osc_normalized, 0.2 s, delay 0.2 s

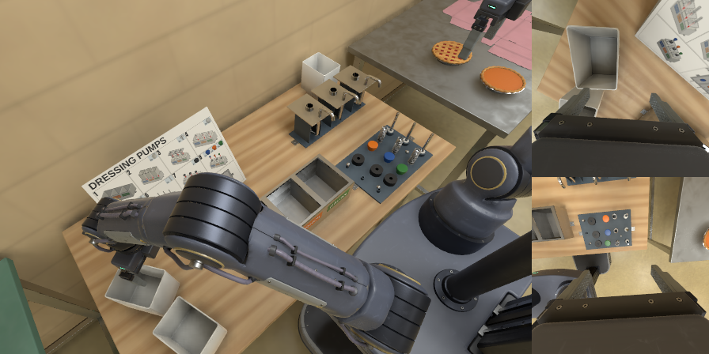R 295 -421 459, 0 0 -100, 0 -100 0, 110. L 488 479 192, 0 0 -100, 55 -83 1, 110. Base. Camera 104 392 906, 45 -33 -83, -65 -76 -5

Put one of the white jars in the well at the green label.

[0.000, 0.004, 0.001, 0.000, 0.000, 0.000, -1.00, 0.013, 0.137, -0.066, 0.005, 0.014, 0.017, -1.00, 0.000, 0.000, 0.000]
